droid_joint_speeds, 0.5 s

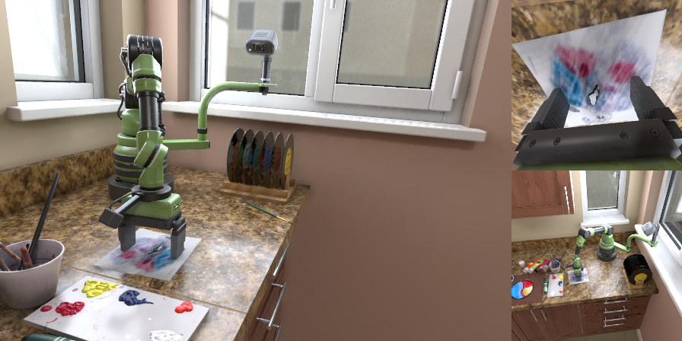R joints 6 64 93 -7 27 26, 342 -39 14, 0 0 -100, -63 -77 0, 91. Camera 934 -152 332, -84 47 -26, 47 88 6

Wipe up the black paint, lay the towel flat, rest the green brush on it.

[-0.23, 0.19, -0.57, -0.12, 0.45, 0.00, 0.03]
